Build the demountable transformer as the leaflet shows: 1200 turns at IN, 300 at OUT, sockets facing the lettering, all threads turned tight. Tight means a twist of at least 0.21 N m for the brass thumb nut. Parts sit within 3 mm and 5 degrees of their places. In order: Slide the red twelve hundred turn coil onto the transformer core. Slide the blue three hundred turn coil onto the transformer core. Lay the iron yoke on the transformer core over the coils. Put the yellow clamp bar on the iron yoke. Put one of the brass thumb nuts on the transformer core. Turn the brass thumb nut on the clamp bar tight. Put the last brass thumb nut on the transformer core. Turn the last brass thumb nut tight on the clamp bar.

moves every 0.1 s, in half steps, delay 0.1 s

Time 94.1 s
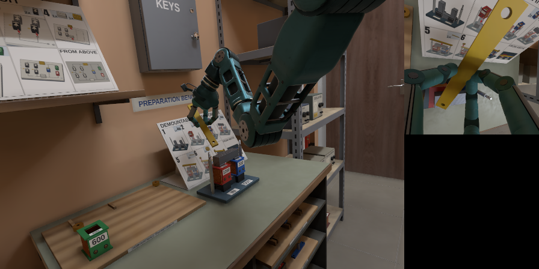C512 R501533462492583556593487533013t500468651i505503652m495503652e534531392

R543506481467550522500
R537514480465550520500
R535520480465550520500
R533528480464550518500
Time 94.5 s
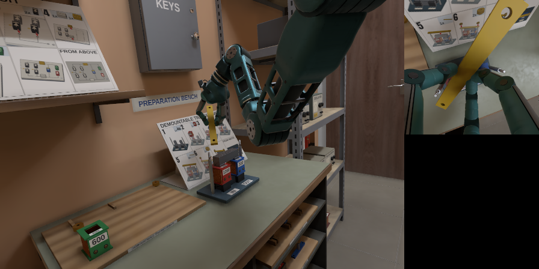C512 R510534458494593537600507498012t500468651i505503652m495503652e539531393

R528532481464550518500
R524538485462550515500
R522540489462550515500
R519540492462550513500
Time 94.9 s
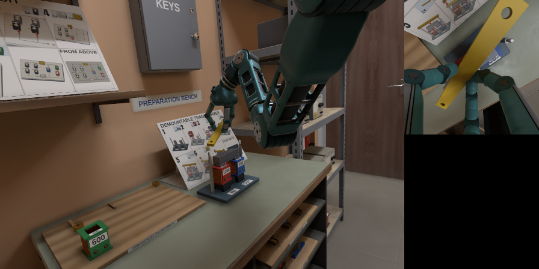C512 R516541453490599513590514459012t500468651i505503652m495503652e543533391

R515540492466546512500
R509536495479528507500
R504528497
R500516498
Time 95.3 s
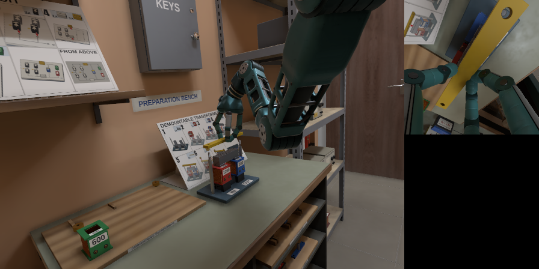C512 R519550451483598494572509431012t500468651i505503652m495503652e545534390

hold
R498498500500500500500
R500498500
hold
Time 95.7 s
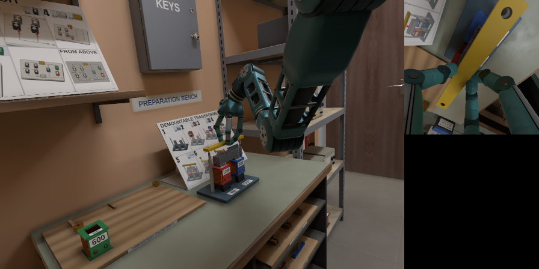C512 R519552451482598494572508431012t500468651i505503652m495503652e546535389

R500504500
R498508502500502500500
R498508500
R498508500
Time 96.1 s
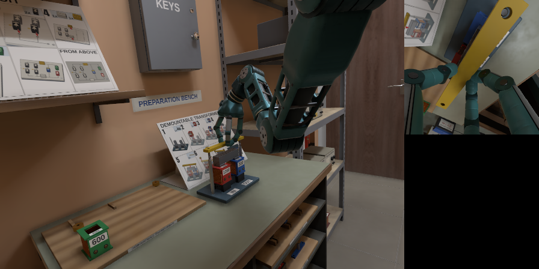C512 R519553451482598494571508431012t500468651i505503652m495503652e546536389

R500508500
R500508500
hold
hold
